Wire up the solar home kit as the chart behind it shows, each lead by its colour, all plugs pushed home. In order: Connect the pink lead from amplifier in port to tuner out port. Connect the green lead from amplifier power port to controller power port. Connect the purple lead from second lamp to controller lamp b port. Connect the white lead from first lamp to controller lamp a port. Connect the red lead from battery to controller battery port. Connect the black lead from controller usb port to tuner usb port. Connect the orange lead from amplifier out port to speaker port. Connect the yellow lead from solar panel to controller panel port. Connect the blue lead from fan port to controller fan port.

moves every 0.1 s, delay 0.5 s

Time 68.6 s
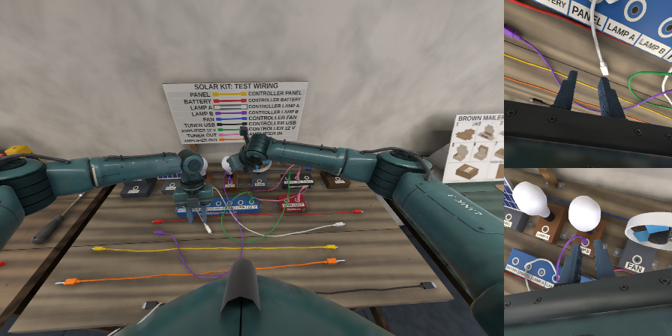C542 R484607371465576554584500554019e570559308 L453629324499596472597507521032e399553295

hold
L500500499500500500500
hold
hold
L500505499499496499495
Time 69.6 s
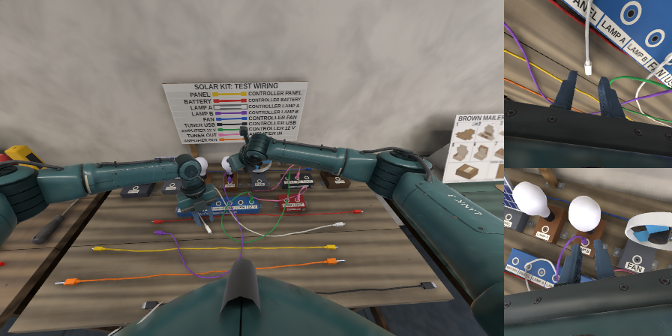C542 R484607371465576554584500554019e570559308 L458631325509598481590500544032e396554292

L501511499e502503501
L500508500500500500500
hold
hold
hold
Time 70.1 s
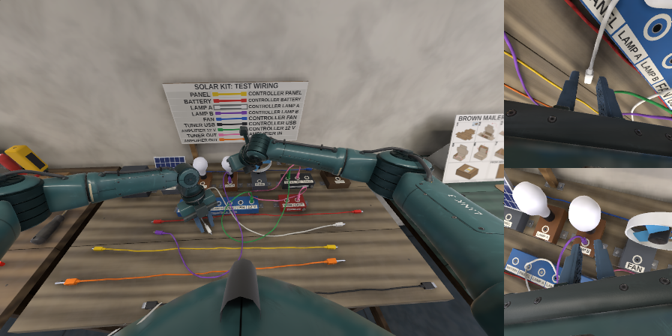C542 R484607371465576554584500554019e570559308 L458639324515597479581500558027e395559291

L500500500500500500473
hold
hold
hold
hold
hold
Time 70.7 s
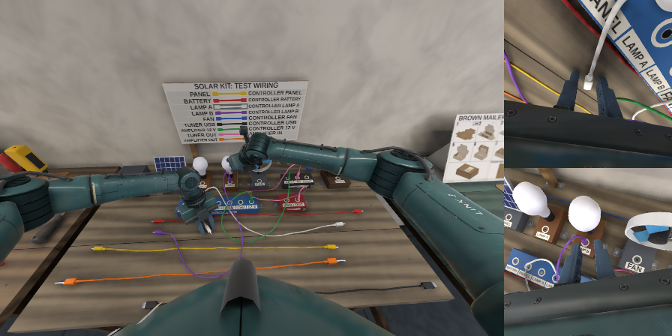C542 R484607372465576554584500554019e570559309 L459641324515597479581500558027e396559291

L500499499500502500500
L500496499500505500500
L499491498500509500500
L499486496500515500500
L495484496499518501500
L490485496499519501500
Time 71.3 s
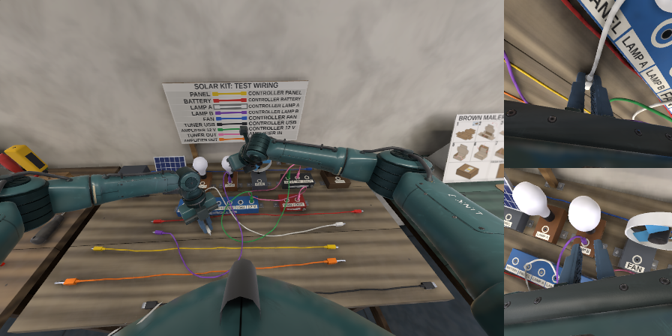C542 R484607372465576554584500554019e570559309 L459641324515597479581500558010e396559291

L484486495499519500500
L477487495499519500500
L474488496499519500500
L473489496499519501500
L473489497499520501500e489488493
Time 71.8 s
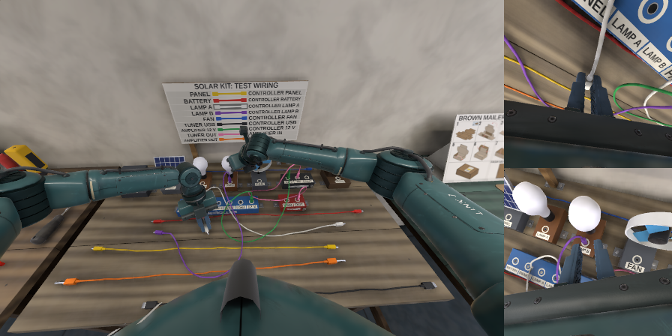C542 R484607372465576554584500554019e570559309 L458636322510597476592500540010e396557292

L473490497500520500500e490489493
L473492499500519500500e490492492
L472497502499519501500e492496493
L472500505499519501500e494496495
L472501506500519500500
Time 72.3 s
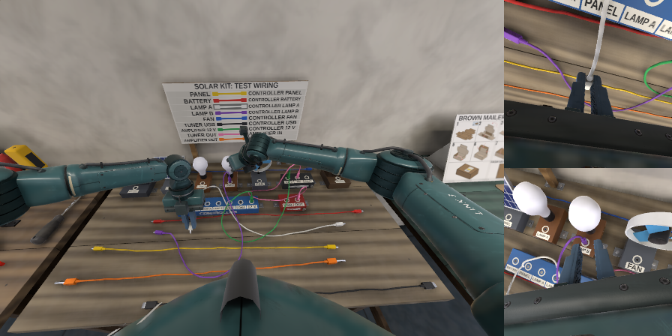C542 R484607371465576554584500554019e570559308 L446629320501596473600501505010e391552289

L472501506500520500500
L471502507499520501500
L471502507499519501500
L471502507500519501500
L471502507500519500500
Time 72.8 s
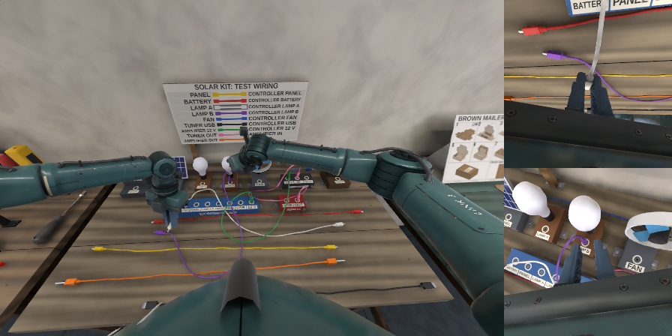C542 R484608371465576554584500554019e570559308 L431627320490596474595501469010e386549285

L472502507500519500500
L472502506500519500500
L473503506500520501500e493495492
L475505506499520501500
L477508506499520501500
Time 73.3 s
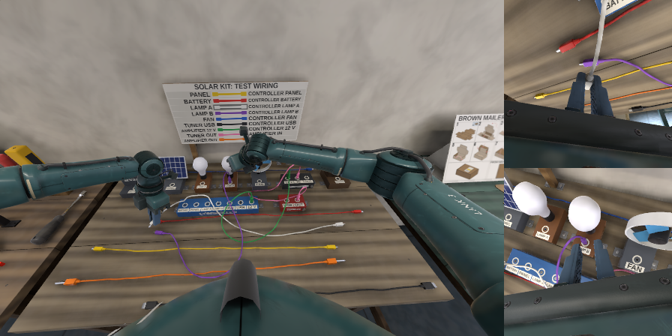C542 R484607371465576554584500554019e570559308 L415627324481596478578501437010e382548281

L478511506500519500500
L479513506500519500500
L480513505500519500500
L481513504500518500500
L482513504500516500500
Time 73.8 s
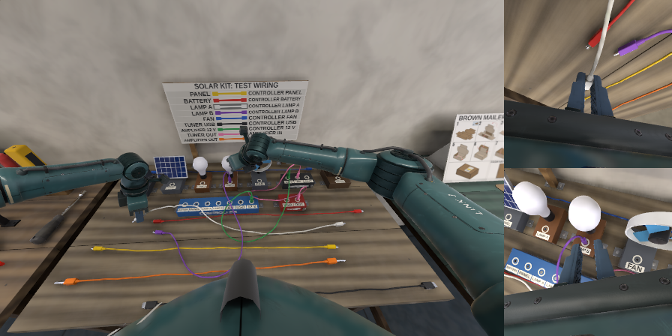C542 R484607371465576554584500554019e570559309 L400629327473595486550501413010e378546277

L483514504500512501500
L486513502500507501500
L491509501
L495505501
hold
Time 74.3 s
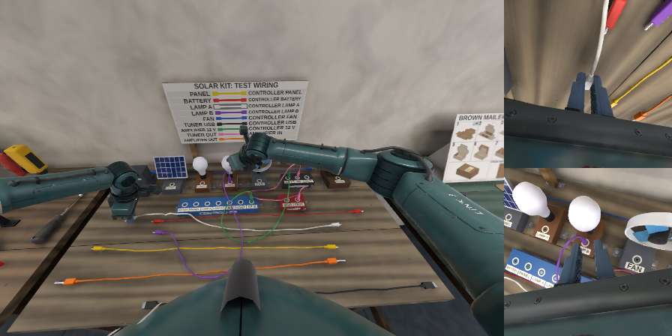C542 R484607372465576554584500554019e570559309 L389635330470595495516500401010e376548273

hold
hold
L500500500500500500513
hold
hold
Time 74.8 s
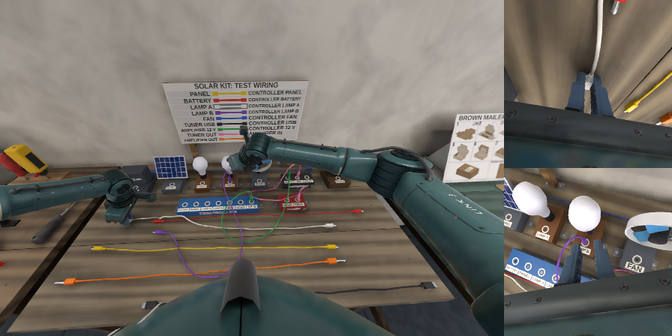C542 R484607372465576554584500554019e570559309 L383641332469595499505500400010e376550273

hold
L502497500
L504491500
L509483499500500501500e499491500
L517477497500501503500e500488502
L527476494500502508500e505489509
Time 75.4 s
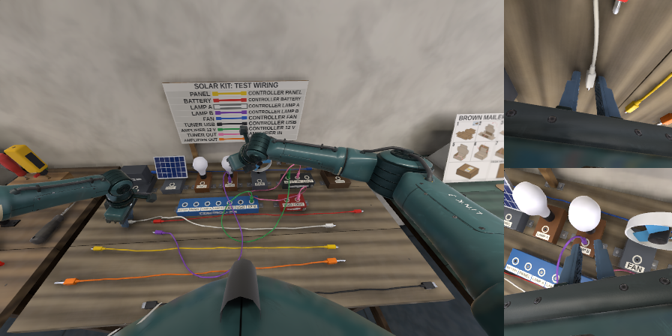C542 R484607371465576554584500554019e570559309 L383641332469595499505500400023e376550273

L536480491500503512500
L543483489500504515503
L545488487500504517500
L545493488500504517500
L546498488500505517500
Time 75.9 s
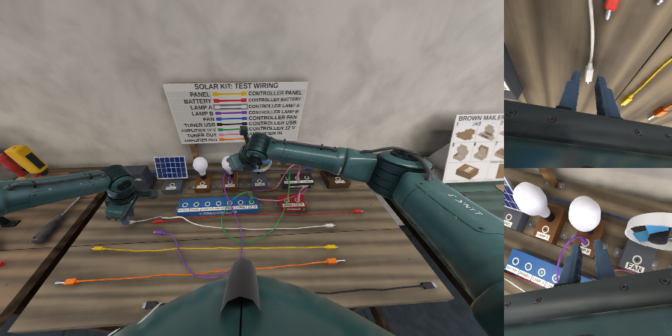C542 R484607372465576554584500554019e570559309 L387635331467594499504501400023e375547273

L545503488500505516500e546513535
L543506489500504515500e551515532
L535507492500503512500
L522507495500502508500
L511506497
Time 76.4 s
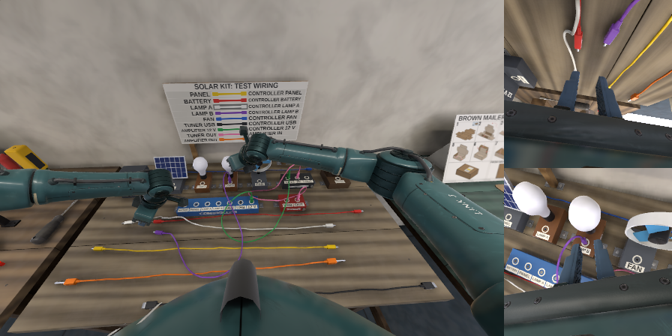C542 R484607371465576554584500554019e570559309 L409627325442582503497502400026e386546286

L504504498500500501500
hold
hold
hold
L492503501
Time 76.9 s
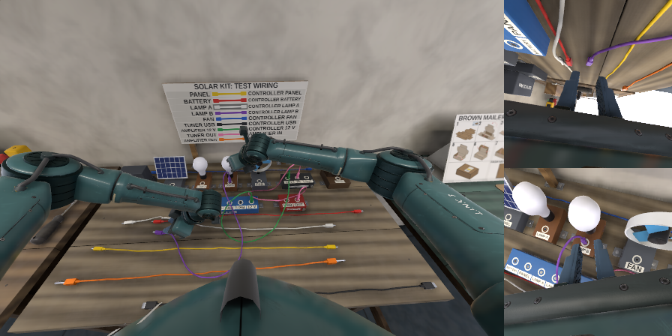C542 R484607371465576554584500554019e570559308 L429629320424565508490500401026e408554300

L484506502
L476510503500501500500
L473512503
L476512502
L481512502
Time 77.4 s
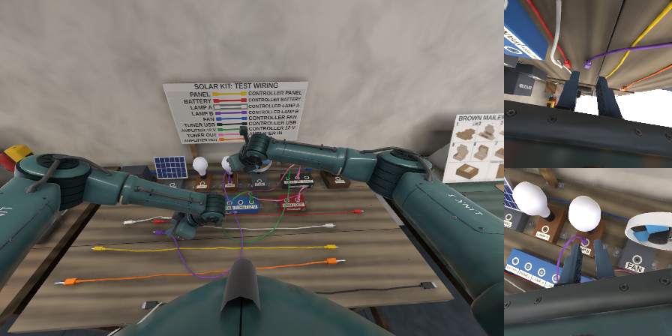C542 R484607371465576554584500554019e570559309 L430630320424564508489500401026e410555300

L489512502
L494512500
L497510500
L498508501
L500505500
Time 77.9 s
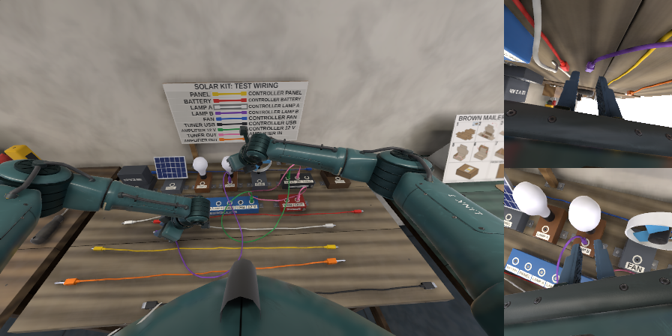C542 R484607371465576554584500554019e570559309 L418636321424564509489500401026e403555297

hold
hold
L500503500
L500502500499501499474
hold
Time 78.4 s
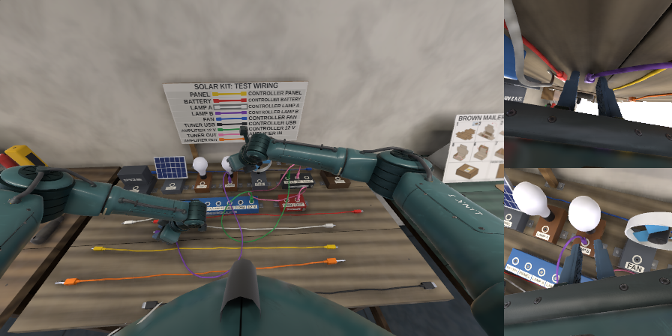C542 R484607372465576554584500554019e570559309 L415641322424564509489500401026e402558296

L500502499500500499500
hold
hold
hold
L500501498
L501496498
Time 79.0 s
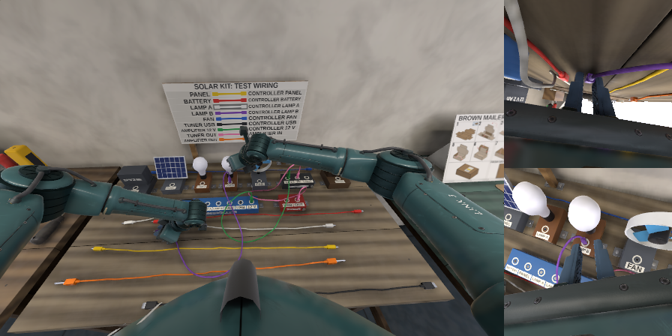C542 R484607371465576554584500554019e570559308 L415641322424564509488500401011e402558296

L503490498
L507481501500499497500
L511474503501498493500e492481499
L513472506502496488500e487478496
L514473508502496485500
L515473509502496483500
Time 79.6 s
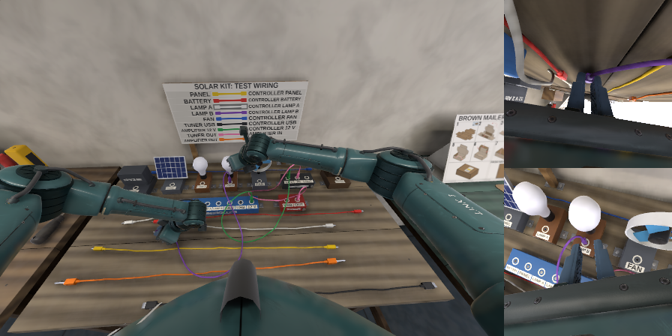C542 R484607371465576554584500554019e570559308 L415639321424565509488500401010e402558296

L515473509503495482500
L515474509503495482500
L515473509502495482500
L516473509502495482500
L516475509503496482500
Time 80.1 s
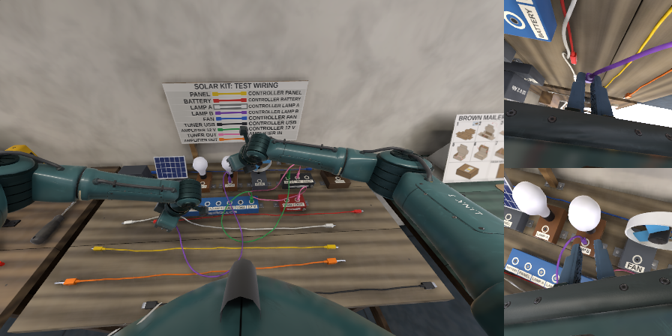C542 R484607371465576554584500554019e570559308 L422626324438578508493505400010e396548294

L518481510503496483500
L521486512502495483500
L525492514502495482500e498500499
L527497516503495482500e500502500
L528501517503496482500
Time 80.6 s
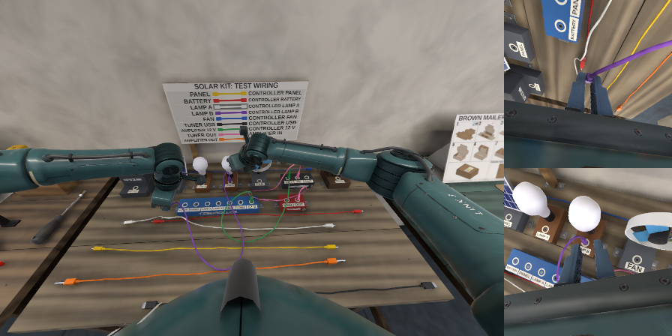C542 R484607372465576554584500554019e570559308 L430611329467594507505509401010e387541287

L529502516503496482500
L530501516503495482500
L529501516503495482500
L529501517503496482500
L527502516503496482500
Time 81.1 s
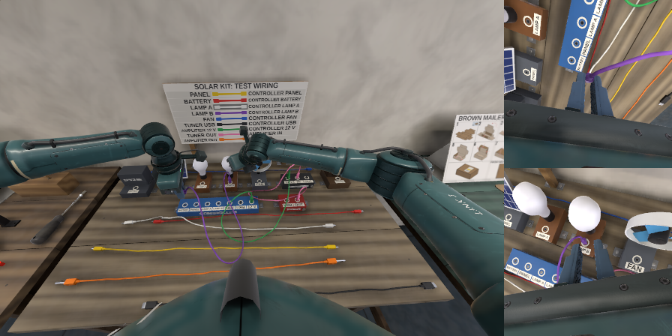C542 R484607372465576554584500554019e570559309 L443606336498599510517510402010e385541285

L522507512503495482500
L515514508503495482500
L508521504503496483500
L503526501502496484500e492520486
L500529500502496487500e494517488
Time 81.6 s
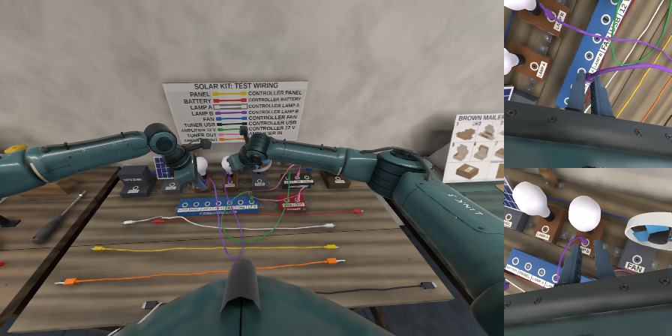C542 R484607371465576554584500554019e570559309 L459607345529594516528507404010e386547286

L500528500502498492500e499518492
L500523499501499496500e501513496
L500516499e502508499
L500508500
hold
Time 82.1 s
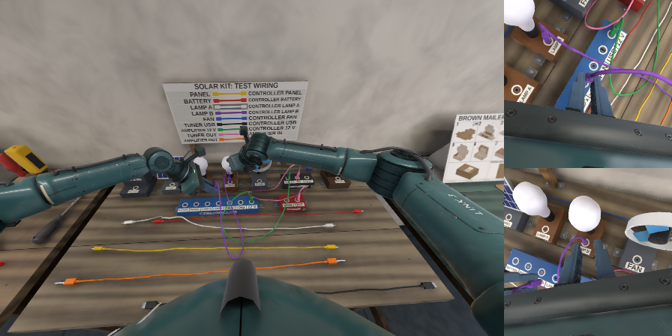C542 R484607371465576554584500554019e570559308 L465617348555580523538501407010e384557282

L500500500
hold
L500501499
L500505499
L500509499
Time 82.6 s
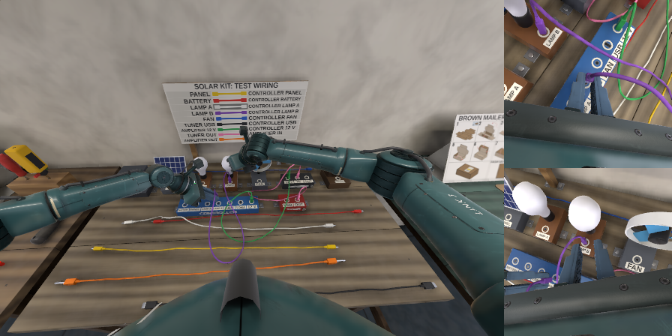C542 R484607371465576554584500554019e570559308 L465626348559576525539500408010e384563279

L500510499
L500509500
L499508500
L500507500
L501507500
L500508500
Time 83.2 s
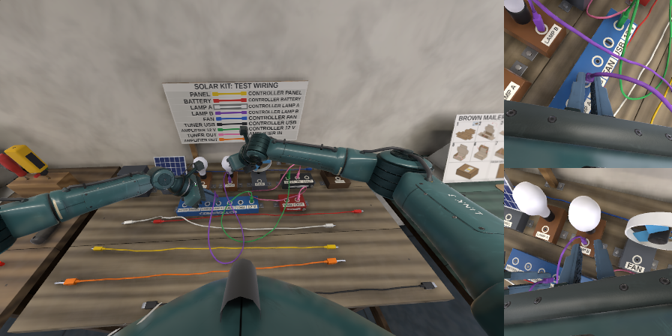C542 R484607371465576554584500554019e570559308 L465628347559576525539500408010e385564279

hold
hold
hold
L500508500
L500511500
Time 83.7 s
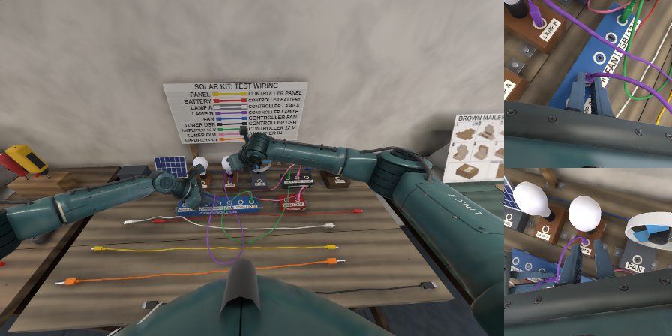C542 R484607372465576554584500554019e570559309 L465631348560576525539500408010e385566279

L500513500
L500515499
hold
hold
L500507499
L500504499
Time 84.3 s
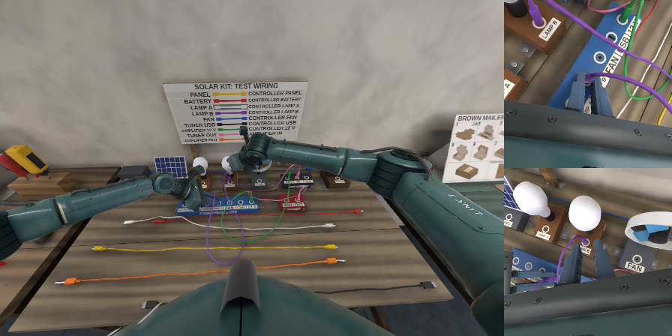C542 R484607372465576554584500554019e570559309 L465632348560575526539501408010e385567279

L500502499
L500500499
hold
hold
L500500499499500500510
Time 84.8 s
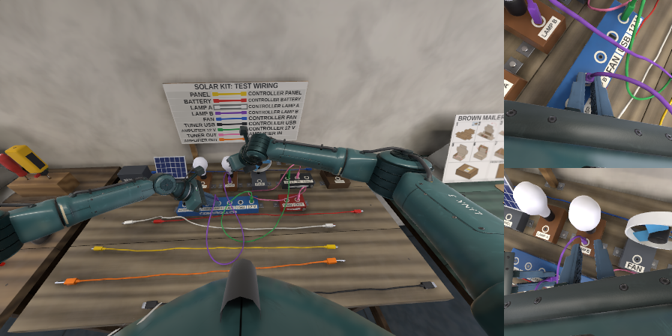C542 R484607372465576554584500554019e570559309 L465633348560576526539501408010e386567279

L500500499499500500509
hold
hold
R502500498499499498506 L498497500
R507500495498498496500 L496492499
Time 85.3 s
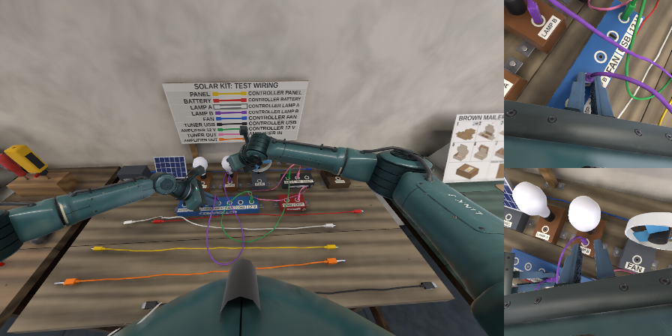C542 R484607371465576554584500554019e570559308 L465633347559576525539500408010e386567279

R514500492497496493500 L492484497
R521500488495494489500 L488475495
R525500485493492486500 L485471494499501503500
R526501483492491485500 L483472495498502507500e490477497
R527502484493492485500 L482476495497502512506
R527503484493492485500 L480477496497503515500
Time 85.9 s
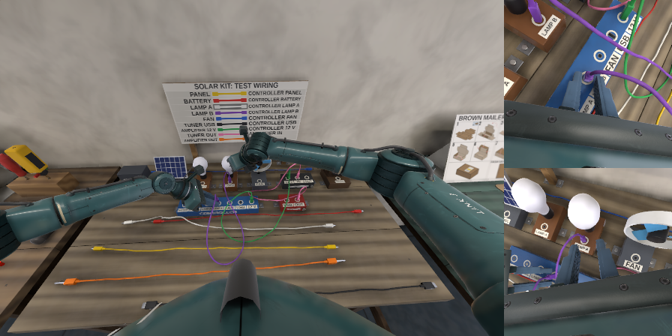C542 R485607370466578552583499556025e570558309 L464631347559577525539500408019e385566278

R526504484492492486500 L480479495496504517500
R526505484492492486500 L479480496495503518500
R526505485493492485500 L479485496495503518500
R526505485493492485500 L477492495496503517500
R525506484493492485500e500491501 L474499494496503517500
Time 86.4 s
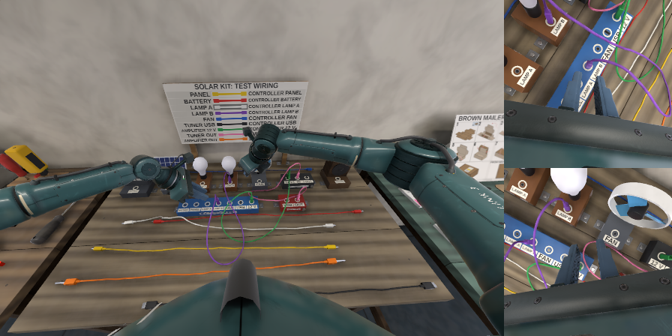C542 R498607362480590539573487567025e576552308 L456617344552583522537502407024e379556276

R525505485493492485500 L473504494496503518500
R526505485493492485500 L472507495496503518500
R526505485492492485500 L472507495496504518500
R526506484492492485500 L472507494495504518500
R525506484493492485500 L472507494496503518500e504493505
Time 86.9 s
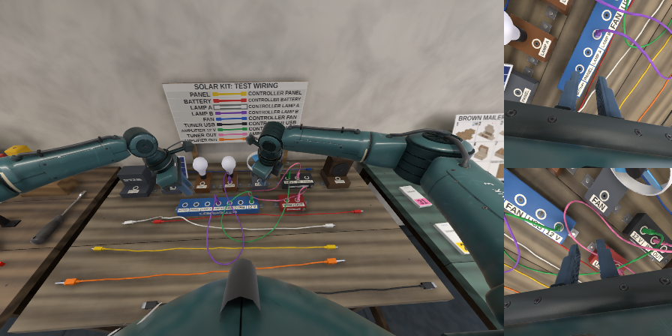C542 R512610354501597524557480580025e578548308 L444608342524596513530506405025e380547279

R526505484493492486500 L472507494496503518500
R526505485493492485500 L472507494496503518500
R525506485493492485500 L472507494496503517500
R523507485493492485500 L472507494496503517500
R523509486493492485500 L474509494496503518500
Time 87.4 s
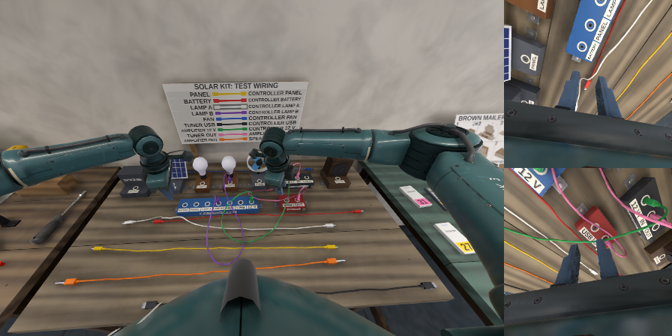C542 R526613345525596512538479590025e579545308 L429611339491599505522507403025e382545282

R523513487493492486500 L476512495496503518500
R522516487493492486500e493504502 L477516496496503518500
R521517486492492485500e492506502 L479518496495503518500
R519517488493493486500 L481519495496503517500
R517518489494494487500 L483520496497503515500e514511510
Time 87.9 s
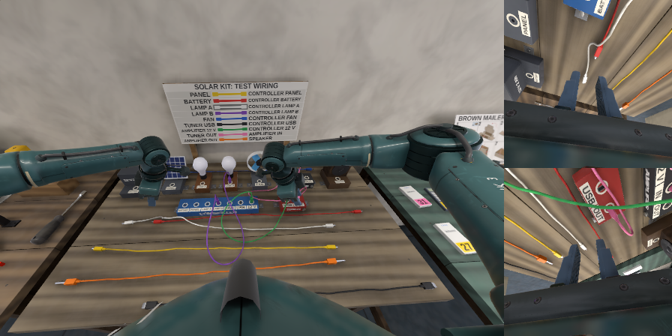C542 R540616337549587506518483597025e579545308 L413615336460592500514506401025e384544284

R513517492495495490500 L487518497497502512500e512510508
R508514495497496494500 L492515499498502507500e508508505
R504509497 L496510499499501503500
hold
R500501500
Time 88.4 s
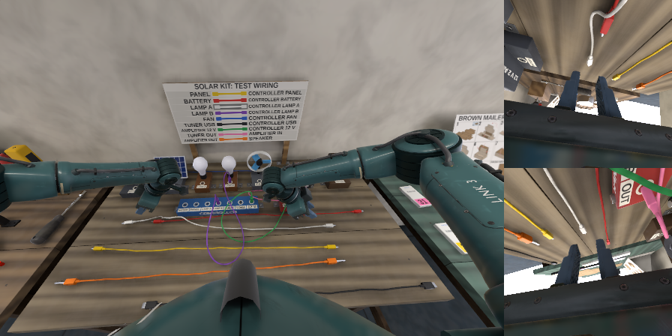C542 R551624329570572503501495600025e576549309 L401623333432573496507502400025e390548289

hold
hold
R509504501 L491505499500497500500
R520509501 L480510498500494500500
R528513501 L473514497500492500500
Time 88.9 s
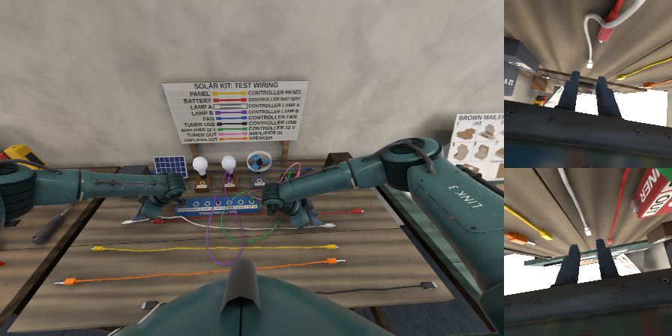C542 R555630327576564504495500600025e573553309 L397630332423564496505499400025e394552292

R530515502 L471516497501491500500
R523516501 L478516497501494500500
R513516501 L488515498500497500500
R506513500 L494513499
R503510500 L497510500
R501506500 L499505500
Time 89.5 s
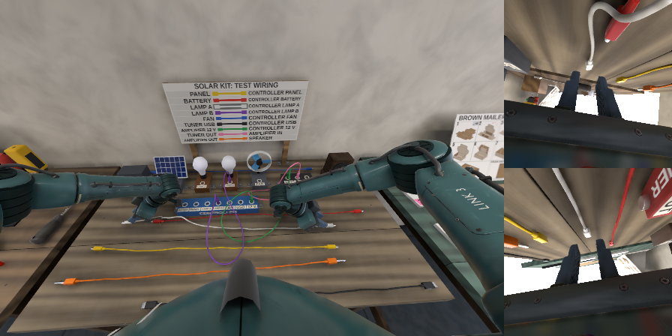C542 R563633327576564504495500600025e578554307 L390633332424564490512499401025e393554290

hold
hold
hold
R500502500500501500475 L500502499500500500475
hold
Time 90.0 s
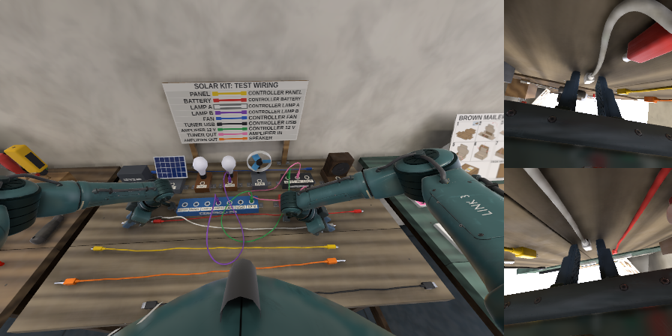C542 R570640328576564504495500600025e581557306 L383640331425564486519500402024e393558289

R500502501500500501500
L499502501
hold
hold
R500501500 L500501500
R501496498 L499497498
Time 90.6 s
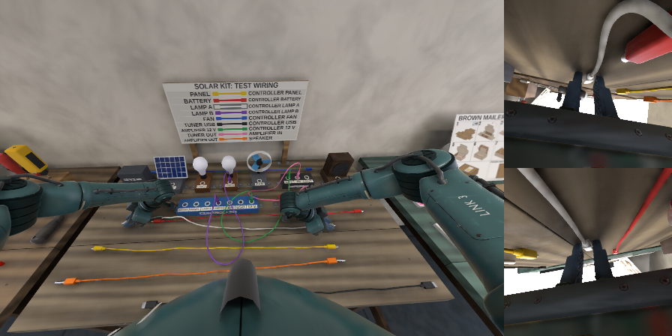C542 R570640328577564503496500600011e581557306 L383640331424564486519500402013e393558290

R501490495e505489500 L499490495
R502483489500501500500 L499483486500500499500
R503481481500502500500 L500481477
R504485471500503501500 L500485464500499498500
R505491463500505502500 L500490453500498498500e474487475
R506495459500506503500 L500495446500497498500e474490471
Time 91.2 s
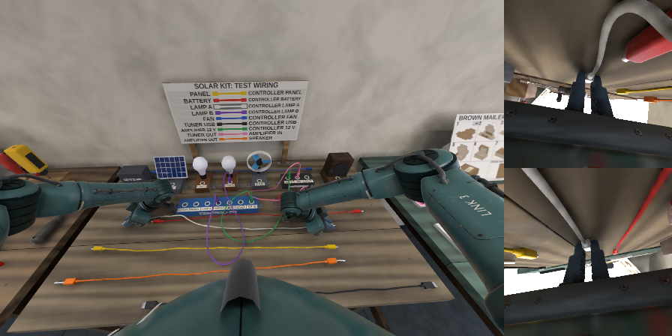C542 R570640327576564504495500600010e582557305 L383640330425564486519500402010e392558289

R506496458500506503500 L501497445500497497500e476494469
R506497457500506503500 L500498444500497497500e477496466
R506497456499506502500 L500498444500498497500e480496466
R505497457499506502500 L500497443500498498500
R505495460500506503500 L501495447500497498500
